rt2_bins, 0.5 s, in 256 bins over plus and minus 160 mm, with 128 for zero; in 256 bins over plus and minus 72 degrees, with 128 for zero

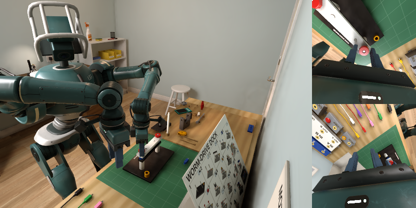R 526 -202 239, 1 0 -100, -92 40 -1, 38. L 474 1 114, 0 0 -100, 61 -79 0, 38. Base. Camera 859 -525 637, -47 77 -42, 85 53 3

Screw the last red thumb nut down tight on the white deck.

0 128 128 128 128 128 128 168 128 128 128 128 128 131 203 128 128 128
